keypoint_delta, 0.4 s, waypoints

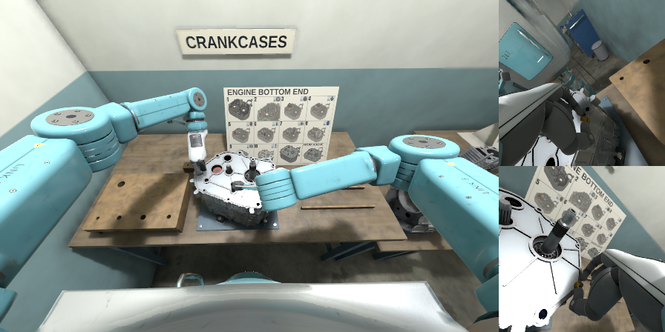R 85 471 256, 0 100 0, 47 0 88, 8, tips 17 30 106, 19 62 108, 7 44 65. L -168 471 352, 0 100 -1, -20 1 98, 8, tips 17 -30 106, 18 -61 108, 7 -45 64. Base. Camera 654, 0 79 61, 100 0 0

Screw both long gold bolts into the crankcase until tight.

R498500503516501499485501497t500502500i499501500m500500508 L500500501489500491512501513t500498500i499498500m499502509 B500500500
